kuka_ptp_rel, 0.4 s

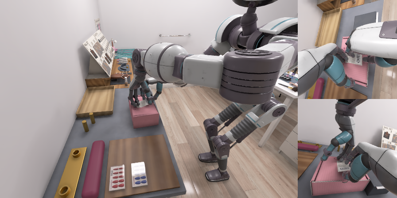R joints 61 16 -53 123 -7 -89 72, 669 103 917, 36 29 -89, 93 -19 31, 29, tips 21 30 153, 30 80 155, 6 80 155. L joints 120 44 -99 104 80 -76 19, 701 164 927, -27 39 -88, -70 55 46, 80, tips 22 -7 153, 30 -107 154, 6 -108 154. Torso joints 426. Base. Camera 696 833 1375, -4 -84 -54, -100 4 0

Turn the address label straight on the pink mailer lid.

R: PTP_REL {A1 -0.63, A2 0.72, A3 0.32, A4 1.59, A5 0.05, A6 -0.62, A7 -0.21}
R: GRIP(21.5)
R: SET_thumb({thumb_x 0.8, thumb_y 5.3, thumb_z -0.7})
R: SET_index({index_x 0.0, index_y -4.1, index_z -1.0})
L: GRIP(86.2)
L: SET_index({index_x 0.5, index_y -1.0, index_z 0.9})
